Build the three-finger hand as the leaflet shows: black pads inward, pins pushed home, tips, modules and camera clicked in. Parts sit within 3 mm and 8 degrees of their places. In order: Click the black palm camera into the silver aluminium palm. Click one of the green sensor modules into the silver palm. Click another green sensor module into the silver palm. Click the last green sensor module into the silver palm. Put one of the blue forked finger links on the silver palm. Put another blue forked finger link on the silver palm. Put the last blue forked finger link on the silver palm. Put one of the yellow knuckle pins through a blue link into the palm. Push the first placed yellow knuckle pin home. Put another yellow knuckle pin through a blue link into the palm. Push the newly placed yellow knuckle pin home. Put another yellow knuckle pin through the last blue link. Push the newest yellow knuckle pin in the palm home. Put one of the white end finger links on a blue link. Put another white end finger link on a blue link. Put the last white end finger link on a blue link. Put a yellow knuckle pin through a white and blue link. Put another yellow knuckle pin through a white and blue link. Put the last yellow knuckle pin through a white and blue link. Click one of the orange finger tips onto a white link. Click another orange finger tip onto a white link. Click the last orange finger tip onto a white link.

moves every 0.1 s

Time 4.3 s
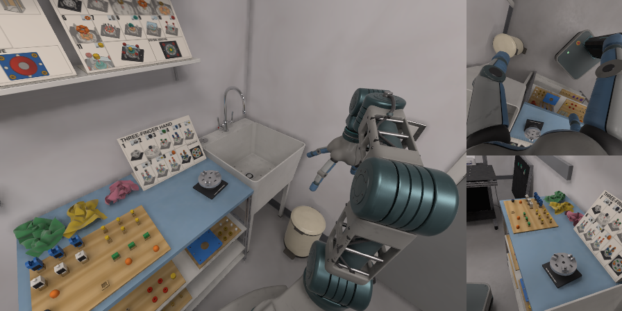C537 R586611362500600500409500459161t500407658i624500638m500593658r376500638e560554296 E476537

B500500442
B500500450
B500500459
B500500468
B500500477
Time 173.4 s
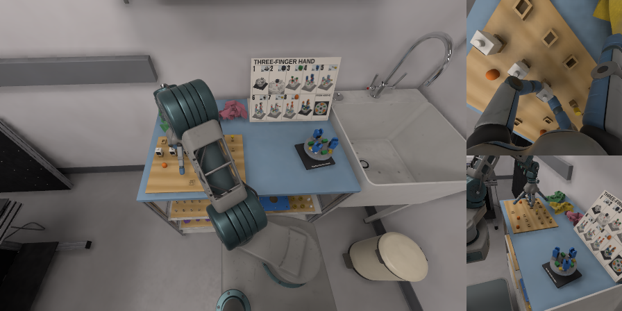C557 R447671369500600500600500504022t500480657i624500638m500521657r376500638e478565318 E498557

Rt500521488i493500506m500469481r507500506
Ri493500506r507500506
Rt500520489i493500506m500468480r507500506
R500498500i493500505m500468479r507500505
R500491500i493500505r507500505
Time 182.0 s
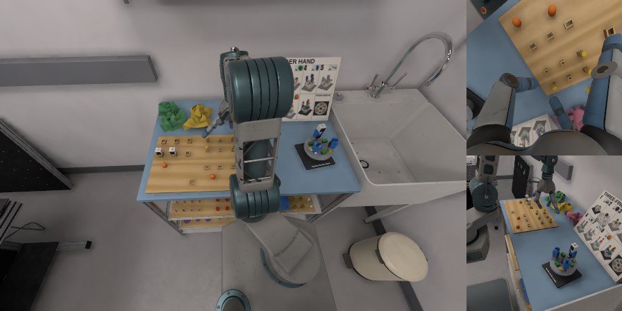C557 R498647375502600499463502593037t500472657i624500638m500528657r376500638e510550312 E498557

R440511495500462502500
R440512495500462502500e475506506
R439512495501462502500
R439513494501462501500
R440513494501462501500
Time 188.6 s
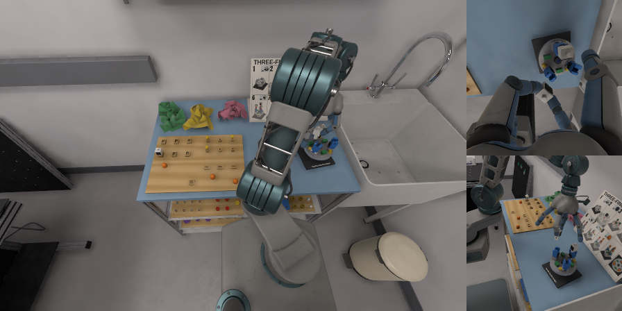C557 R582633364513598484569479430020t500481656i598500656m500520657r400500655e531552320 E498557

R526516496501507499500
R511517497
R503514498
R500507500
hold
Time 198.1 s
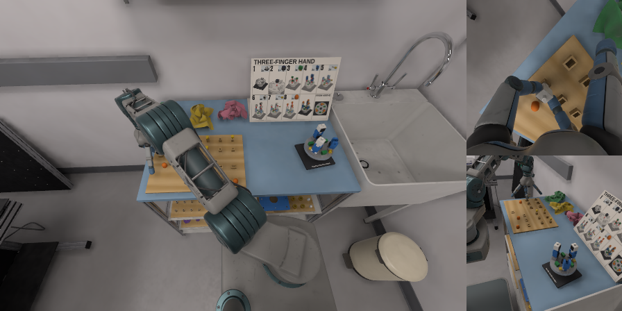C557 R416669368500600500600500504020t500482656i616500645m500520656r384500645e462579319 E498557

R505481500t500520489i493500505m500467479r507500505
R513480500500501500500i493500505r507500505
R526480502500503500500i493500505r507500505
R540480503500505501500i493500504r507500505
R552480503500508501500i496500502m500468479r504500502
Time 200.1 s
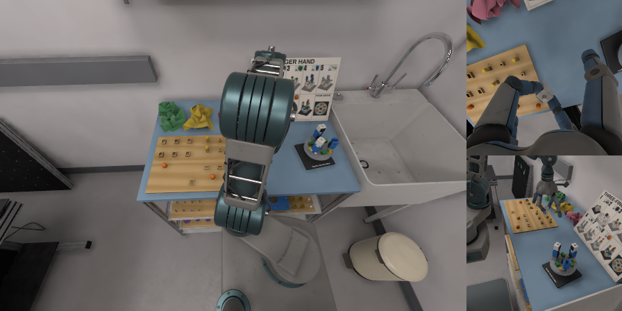C557 R525638371499600507544507411020t500482656i598500656m500520656r402500656e509549300 E498557

R562491498503520500500
R562492498503519500500
R562492497504519500500
R562492497505520501500
R562493496505520501500
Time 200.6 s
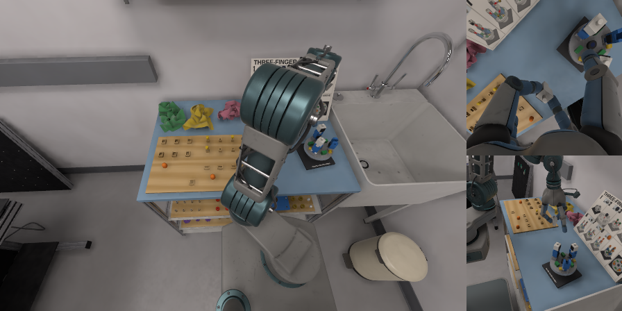C557 R558634369501599514509514401020t500482656i598500656m500520656r402500656e518549302 E498557

R563494496504520500500
R562495495503520500500
R562496495503519500500
R561499495503517500500
R559502495503513500500
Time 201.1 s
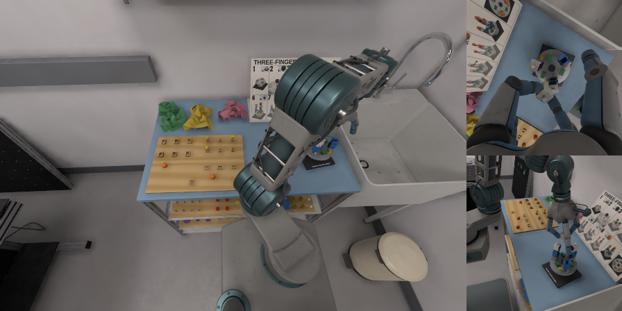C557 R590632367505598519477520405020t500482656i598500656m500520656r402500656e532550309 E498557

R552506495502509500500e532510512
R541512496501505500500
R525516498
R512517501
R503514502500500499500
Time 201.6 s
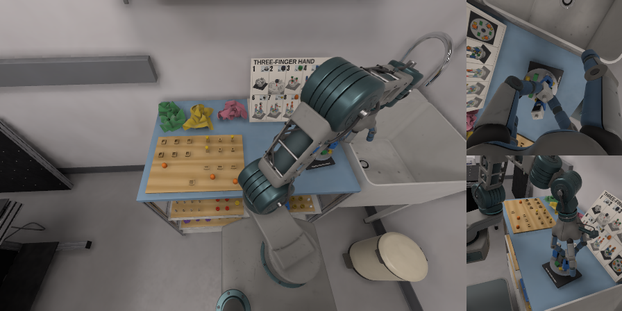C557 R606639366506598519470520407020t500482656i598500656m500520656r402500656e545554314 E498557

hold
hold
hold
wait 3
R500500499
hold
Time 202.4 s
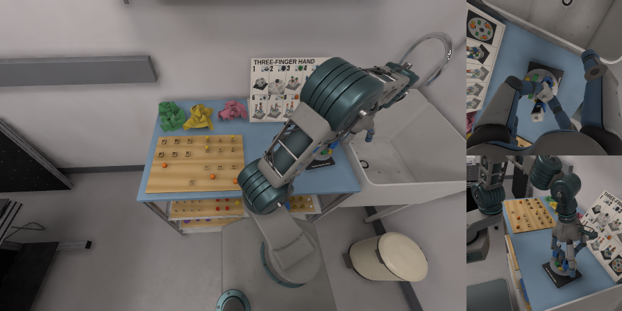C557 R606640366507598519471521407020t500482656i598500656m500520656r402500656e545554314 E498557

hold
hold
R500500501499500501500
R500500501497500502500
R500501501497500502500t500519490m500466477
R500503500
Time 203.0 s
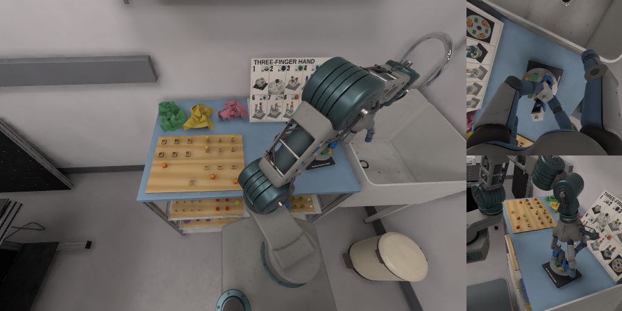C557 R606640366505598517470517406020t500482656i598500656m500520656r402500656e546554315 E498557

R499503498
R499502496
R499502497499500500500
R500502499497500501500t500518490m500467478
R501502501494500502500
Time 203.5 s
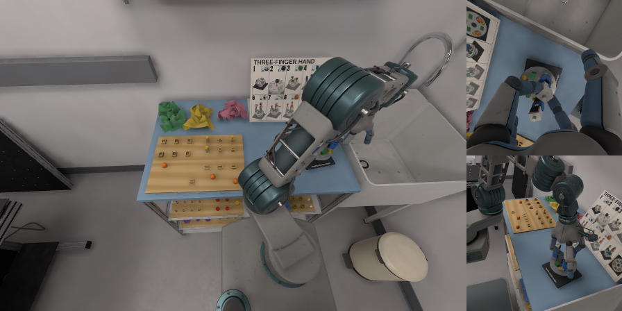C557 R605641365504599515470515406020t500482656i598500656m500520656r402500656e547555316 E498557

R502502503491500503500
R502503505490500503500
R502504506491500503500
R501504505492500502500
R500505503495500501500
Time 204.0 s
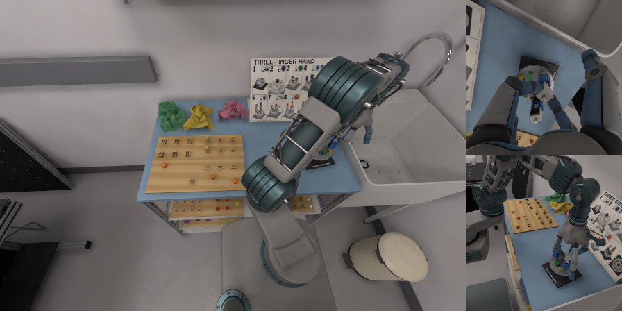C557 R606643367499600499470499405020t500481656i598500656m500520656r402500656e552558324 E498557

R500505502497500501500
R500505501
R501505501
R500504500
R500503500
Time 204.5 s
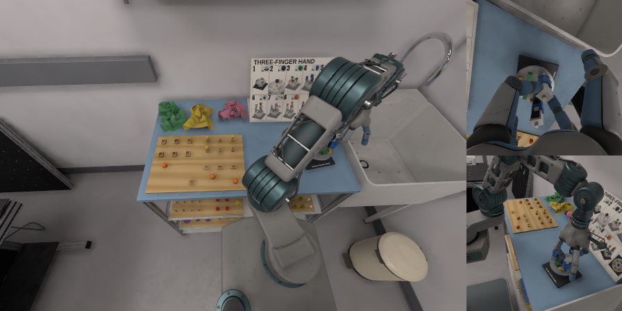C557 R606646367498600496470496405020t500481656i598500656m500520656r402500656e554560326 E498557

hold
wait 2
Rt500509496m500482491
Rt500501500m500501500
Rt500498500m500502500
Rt500496500m500504500
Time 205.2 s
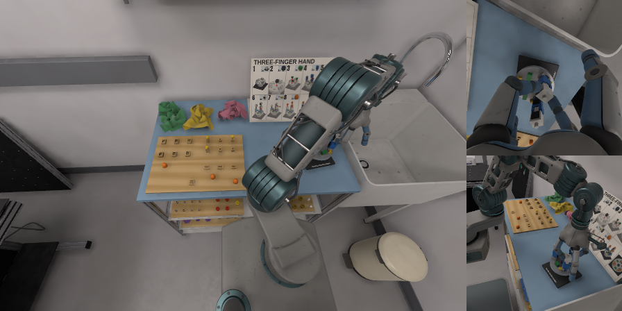C557 R606646367498600497470496405023t500480656i598500656m500522657r402500656e554560326 E498557

Rt500495499m500503499
R500499500t500496500
R500490500t500497500i510500495m500502500r490500495
R500480501t500497501i518500490m500502501r485500491
R500478501t500497501i518500489m500502501r485500491
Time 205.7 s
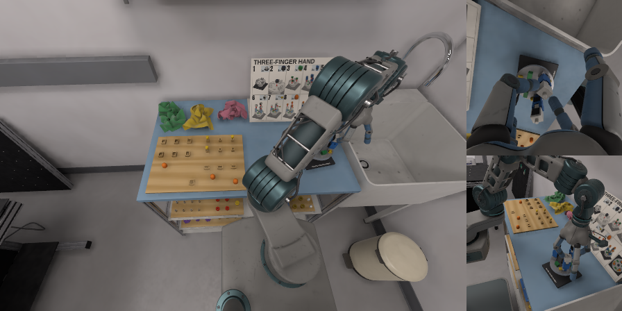C557 R606642367498600497470496405032t500475656i605500652m500525656r395500652e553559325 E498557

R500482500i514500490m500502501r486500490
R500490500i510500492r489500492
Ri508500493r491500493
Ri506500495m500501500r494500495
R500500500r495500496
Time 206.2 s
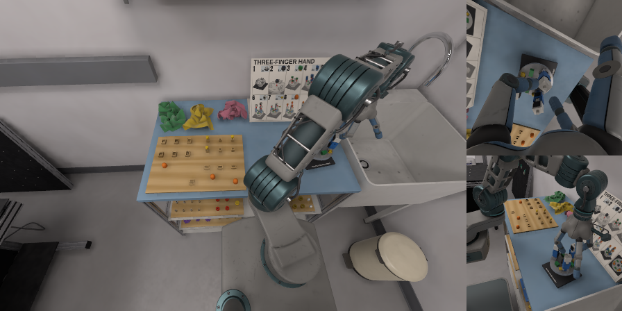C557 R606637368498600497470496405036t500473657i622500640m500527657r379500641e553558325 E498557

hold
Rt500495501i490500508m500493501r513500510
Ri485500512m500484493
Ri485500511r515500511
Rt500498500i484500510m500485493r516500510
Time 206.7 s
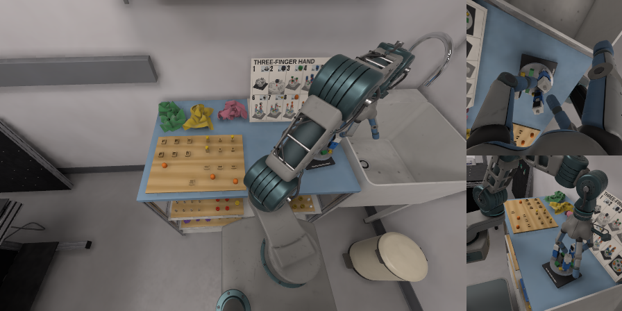C557 R606637368498600496470496405029t500468658i612500648m500516653r389500648e553558325 E498557

Ri484500509m500486492r516500509
Ri483500508m500486491r517500508
Ri483500508m500486491r517500507
Ri483500507m500487490r517500506
Ri482500506m500488489r518500505
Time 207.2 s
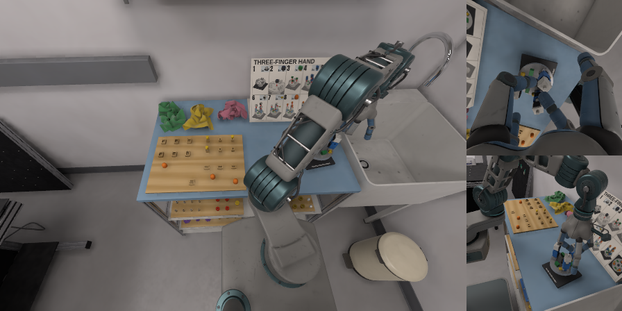C557 R606637368498600496470496405010t500467658i589500660m500497642r412500660e553558325 E498557

Ri482500505m500488489r518500505
Ri482500504m500489488r518500504
Ri482500503m500490488r518500503
Ri482500502m500490487r518500502
R499499500i482500501m500493488r518500501
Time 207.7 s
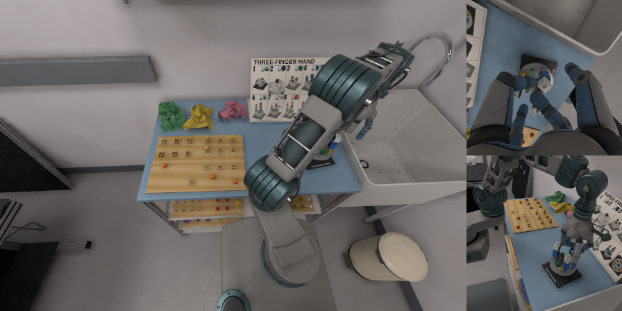C557 R606637368498600496470496405000t500467658i563500666m500481625r438500666e553558325 E498557

R491494501i482500500m500495490r518500500
R481489503i482500499m500497492r518500499
R467489505501497500500i482500498m500499493r518500498
R455492507501493501500i483500497m500499494r517500497
R447498508503483503500i486500497m500500494r513500497
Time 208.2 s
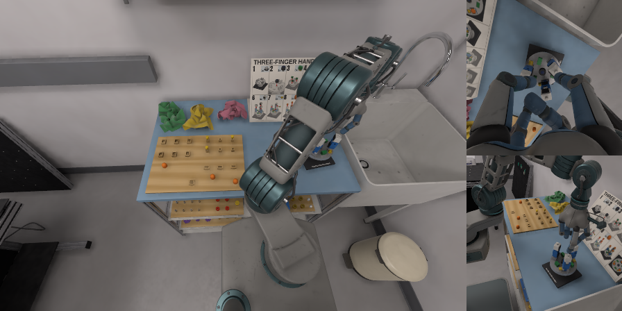C557 R593633369498600497474497403000t500467658i537500665m500476612r464500664e544555321 E498557

R444505509507474506500i489500497m500500494r510500497
R444511509511469509500i492500497m500500494r508500497
R444514508514468512500i494500497m500500494r506500497
R445518508517470514500i495500497m500500494r505500497
R447521507519473515500i495500497m500501494r505500497
